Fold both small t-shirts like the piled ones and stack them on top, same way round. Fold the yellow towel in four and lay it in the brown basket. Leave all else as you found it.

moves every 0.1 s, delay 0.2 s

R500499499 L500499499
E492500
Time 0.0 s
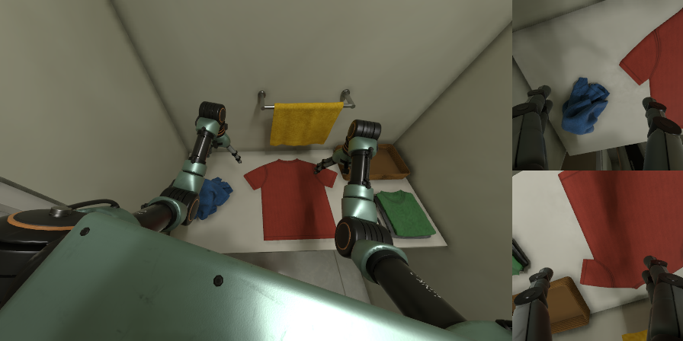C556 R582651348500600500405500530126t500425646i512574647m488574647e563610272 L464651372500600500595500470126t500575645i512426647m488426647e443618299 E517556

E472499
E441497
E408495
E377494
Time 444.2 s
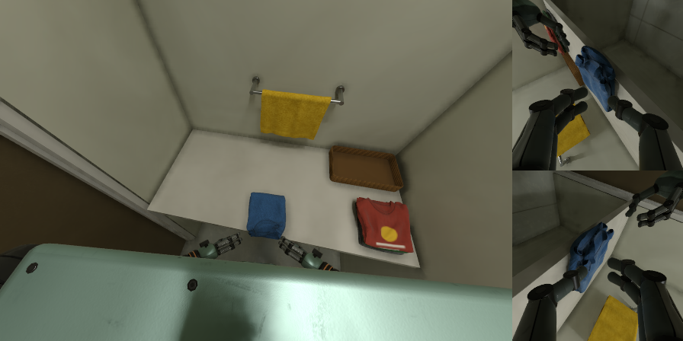C557 R528680282433536565445418488028t500477646i512522646m488522647e562612180 L477680287578536551448583522028t500523645i512478646m488478647e423612194 E505557

B454551500
B456550499
B458548499
B461544499
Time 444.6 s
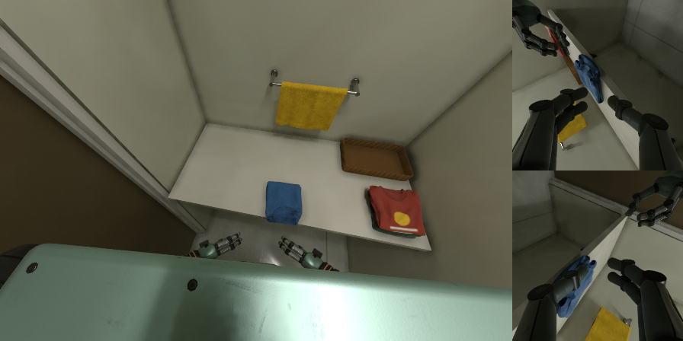C557 R529680283433536565444418488028t500477646i512522646m488522647e563612181 L478681287578536551448583522028t500523645i512478646m488478647e425612195 E505557

B467537500
B473531500
B482521500
B490512500
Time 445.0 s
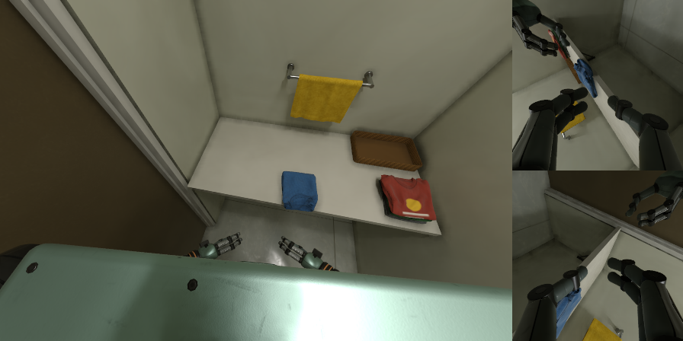C557 R529680283433536565444418488028t500477646i512522646m488522647e564612182 L479680288579536551448583522028t500523645i512478646m488478647e426612195 E505557

hold
hold
hold
hold
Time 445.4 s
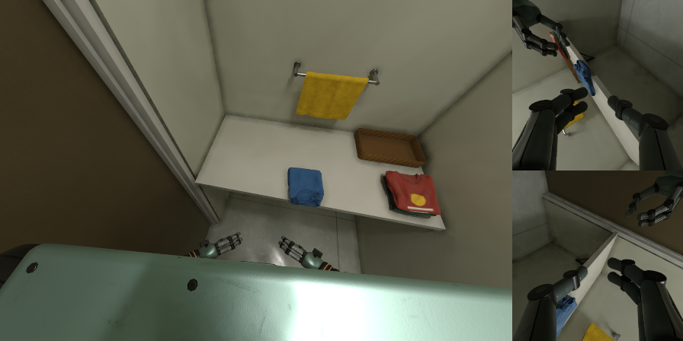C557 R530680283433536565444418488028t500477646i512522646m488522647e565612182 L479681288579536551448583522028t500523645i512478646m488478647e426612196 E505557

hold
hold
hold
hold
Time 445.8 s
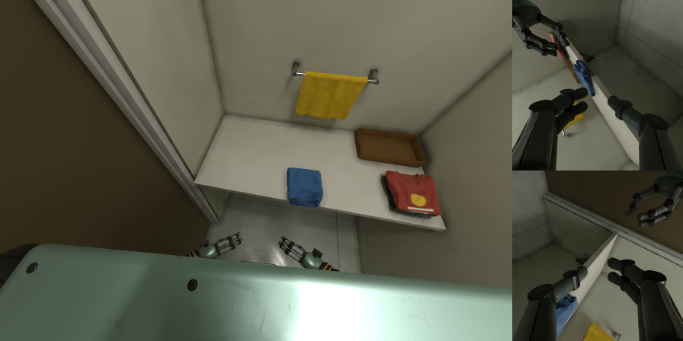C557 R529680283433536565444418488028t500477646i512522646m488522647e563612181 L478680287578536551448583522028t500523645i512478646m488478647e425612195 E505557

hold
R497496508500496499500t500492500i500508500m500508500
R494491516499492497500t500483500i500517500m500517500
R491487526498488494500t500476500i500524500m500524500
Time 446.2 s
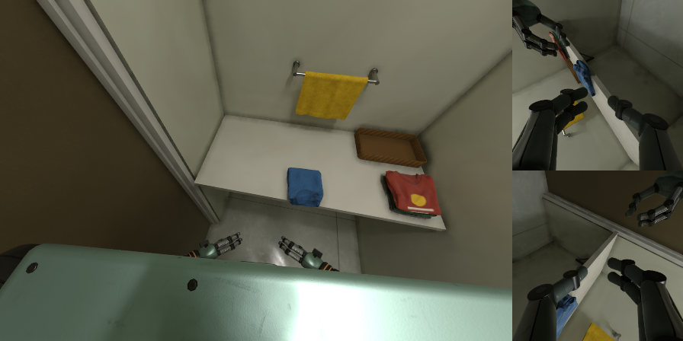C557 R529680283433536565444418488028t500477646i512522646m488522647e563612181 L478680287578536551448583522028t500523645i512478646m488478647e425612195 E505557

R492485531496486492500t500473500i500527500m500528500
R494485534495486490500t500478500i500523500m500523500
R498485535493487489500t500486499
R502487535492489488500
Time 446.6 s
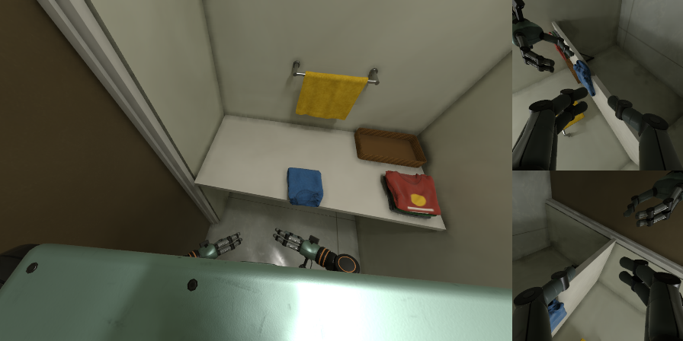C557 R526676291427543553441422481072t500455646i512544647m488544647e564618189 L478680287578536551448583522028t500523645i512478646m488478647e425612195 E505557

R506489535491490487500
R510491536491492486500
R513494535491494486500
R515496535491495485500
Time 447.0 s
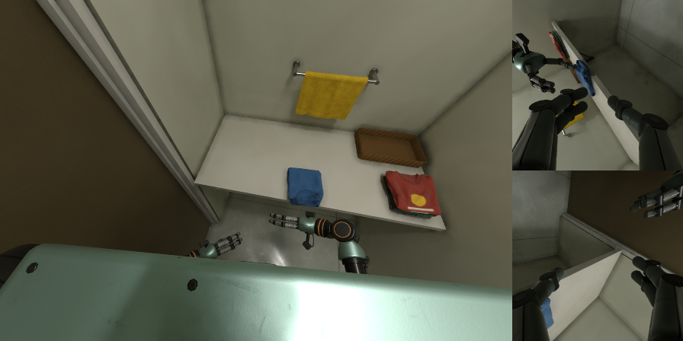C557 R526671305428560535432430479099t500441645i512558647m488558647e563626206 L478680287578536551448583522028t500523645i512478646m488478647e425612195 E505557

R517497535490497485500
R519498533491499485500
R521500532491500484500
R522502531492501484500
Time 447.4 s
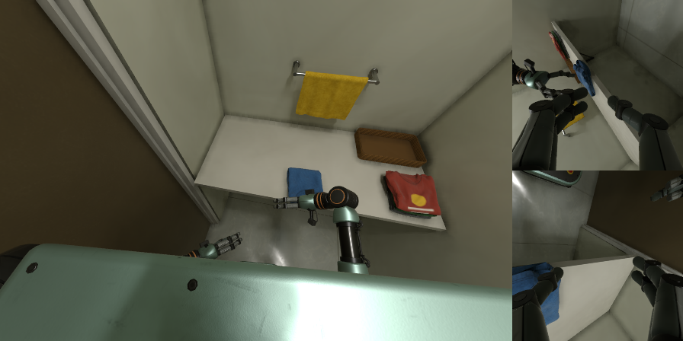C557 R533670319440577521420443482100t500441645i512558647m488558647e561631228 L478681287578536551448583522028t500523645i512478646m488478647e425612194 E505557

R523503530492503484500
R524504530493504484500
R524504529493505484500
R525505527494506484500
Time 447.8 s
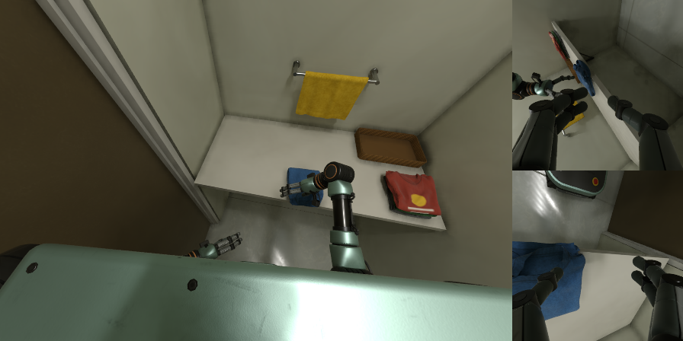C557 R543671332459590511409460490100t500441645i512558647m488558647e559629247 L478681287578536551448583522028t500523645i512478646m488478647e425612194 E505557

R525506527494506484500
R525507525495507484500
R524506523496508484500
R520505518498507487500
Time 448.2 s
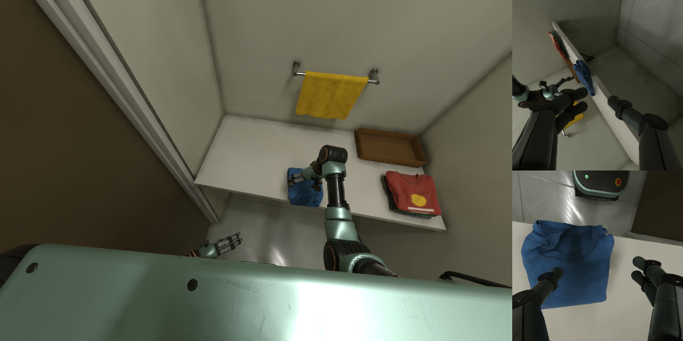C557 R554674344480598504402480500100t500441645i512558647m488558647e558625263 L478681287578536551448583522028t500523645i512478646m488478647e425612194 E505557

R513503512499505491500
R507501505
hold
R500499499500500500500
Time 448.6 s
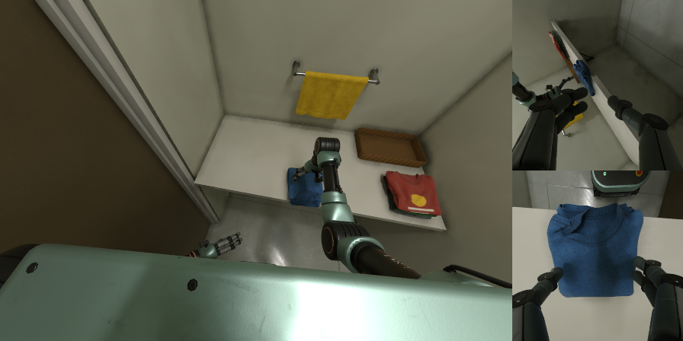C557 R562677351499600500401499510100t500441645i512558647m488558647e557620272 L478681287578536551448583522028t500523645i512478646m488478647e425612194 E505557

hold
hold
hold
hold
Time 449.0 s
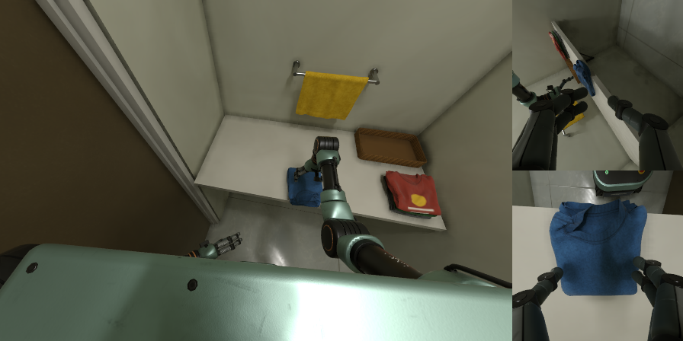C557 R563677352500600500401500511100t500441645i512558647m488558647e557619273 L478681287578536551448583522028t500523645i512478646m488478647e425612194 E505557

R500499498
hold
R500499498
hold
hold
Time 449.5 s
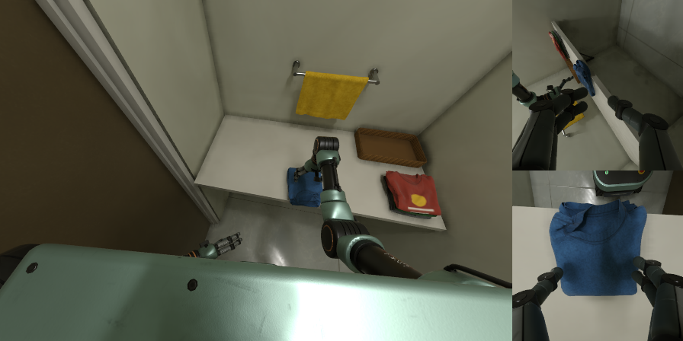C557 R563677352500600500401500511100t500441645i512558647m488558647e557620273 L478681287578536551448583522028t500523645i512478646m488478647e425612194 E505557

hold
R500503499
R500508499
R500514499
R500517499
R500519499500500499500
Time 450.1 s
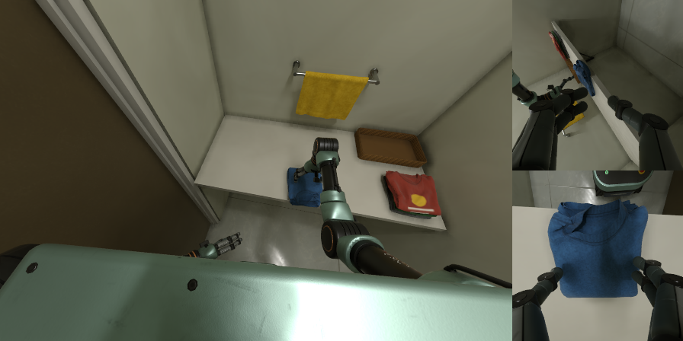C557 R563678352500600500401500511100t500441645i512558647m488558647e557620273 L478681287578536551448583522028t500523645i512478646m488478647e425612194 E505557

R500518499
R500514499
R500509499
R500504499
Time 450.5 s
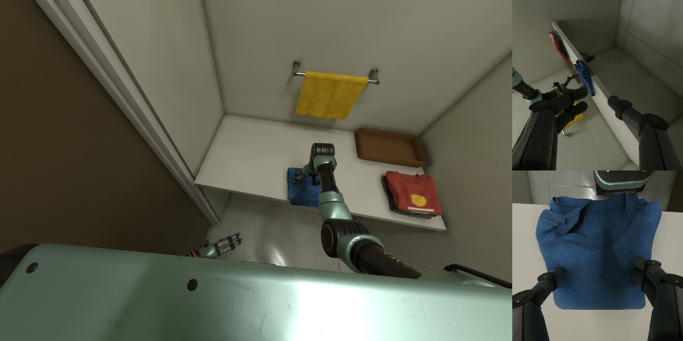C557 R563686352501600500401501511100t500441645i512558647m488558647e557619273 L478681287578536551448583522028t500523645i512478646m488478647e425612194 E505557

hold
hold
hold
R500500499
R500501499
